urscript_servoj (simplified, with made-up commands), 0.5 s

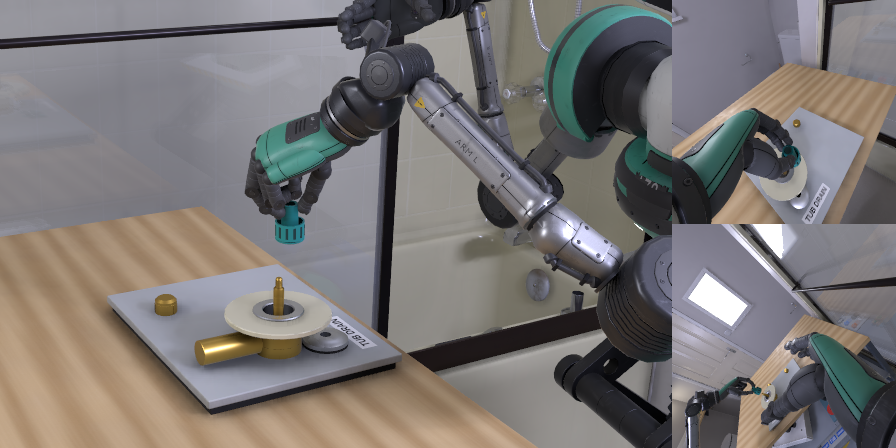R joints 14 33 71 137 -84 93 -101, 344 -364 326, 50 86 -13, 85 -51 -11, 96, tips 15 -12 123, 21 106 124, 4 106 125, -13 107 122, -28 104 102. L joints 81 19 -45 89 61 -81 41, 590 -41 185, -14 -38 -91, -93 36 0, 12, tips 15 -32 125, 23 -61 125, 6 -59 126, -10 -41 59, -22 -41 53. Torso joints 175. Camera 968 1064 588, -34 -87 -34, -94 35 4
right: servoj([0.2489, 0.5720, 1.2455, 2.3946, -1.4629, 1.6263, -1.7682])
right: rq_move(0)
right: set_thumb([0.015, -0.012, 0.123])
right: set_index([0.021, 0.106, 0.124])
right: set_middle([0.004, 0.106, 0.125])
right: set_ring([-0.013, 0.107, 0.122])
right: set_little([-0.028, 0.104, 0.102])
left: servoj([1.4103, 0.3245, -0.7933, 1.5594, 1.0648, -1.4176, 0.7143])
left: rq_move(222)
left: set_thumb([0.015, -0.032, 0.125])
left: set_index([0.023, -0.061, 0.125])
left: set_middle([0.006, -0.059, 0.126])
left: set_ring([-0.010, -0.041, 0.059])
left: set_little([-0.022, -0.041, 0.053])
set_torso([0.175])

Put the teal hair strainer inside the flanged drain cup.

left: servoj([1.3513, 0.3825, -0.7974, 1.5950, 0.9897, -1.3840, 0.7818])
left: rq_move(255)
left: set_thumb([0.016, -0.039, 0.123])
left: set_index([0.023, -0.057, 0.124])
left: set_middle([0.006, -0.055, 0.124])
left: set_ring([-0.010, -0.042, 0.058])
left: set_little([-0.021, -0.041, 0.053])
